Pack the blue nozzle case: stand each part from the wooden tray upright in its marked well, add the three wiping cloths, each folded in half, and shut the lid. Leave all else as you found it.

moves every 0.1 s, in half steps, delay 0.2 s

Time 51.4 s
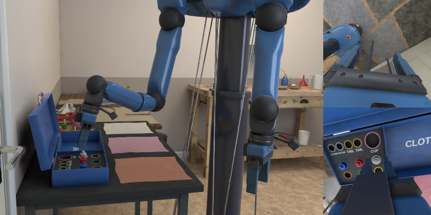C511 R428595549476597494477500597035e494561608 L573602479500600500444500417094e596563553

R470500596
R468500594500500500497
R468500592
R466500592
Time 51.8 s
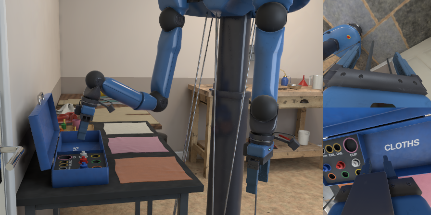C511 R422593569476597494477501597035e498563617 L573602479500600500444500417094e596563553

R466500592
R464500593502500502497
R464500593
R464500593502502500500
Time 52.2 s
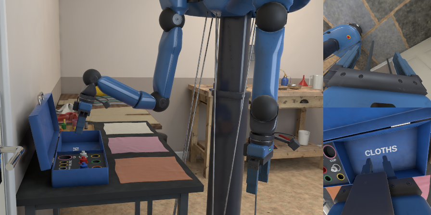C511 R415593590476597493476501597032e499563622 L573602479500600500444500417094e596563553

R464500593
R464500595502500500497
R464500593
R464500593
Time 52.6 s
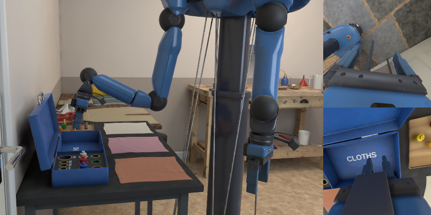C511 R407593610476597494477501597029e496563624 L573602479500600500444500417094e596563553

R466500592
R468500594
R470502594
R475506587
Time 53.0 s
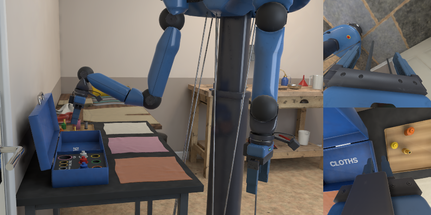C511 R400593631476597494476501597026e489562628 L573602479500600500444500417094e596563553

R479518574
R485532557
R493542531
R498546512
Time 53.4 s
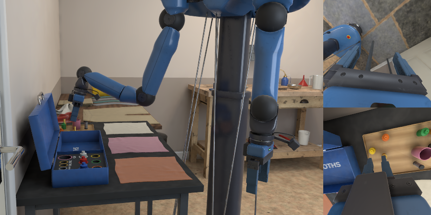C511 R394596650476597494476500597026e482559634 L573602479500600500444500417094e596563553

R500542502
R500532500
R500522500
R502514500
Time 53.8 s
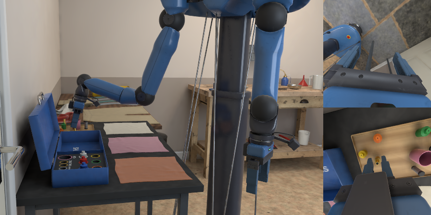C511 R393605655476597494477500597026e483559635 L573602479500600500444500417094e596563553

hold
hold
hold
R500500500500500500495
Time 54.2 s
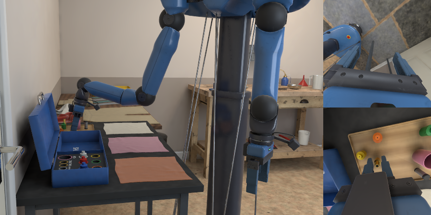C511 R393609655476597494477500597026e483560635 L573602479500600500444500417094e596563553

hold
hold
R500500500500500500495
hold
R500500500500500500495
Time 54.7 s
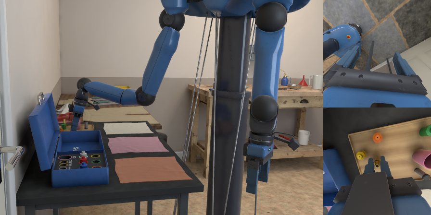C511 R393609655476597494477500597017e483560635 L573602479500600500444500417094e596563553

hold
R500502500500500500497
hold
R500502500500500500497
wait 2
R500492500
R500478500
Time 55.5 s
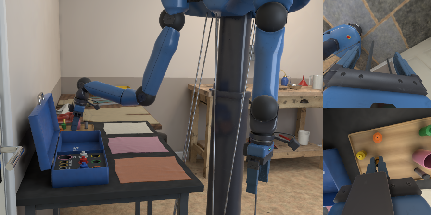C511 R393608655476597494477500597011e483559635 L573602479500600500444500417094e596563553

R498460500
R500444498
R503430491
R506422477
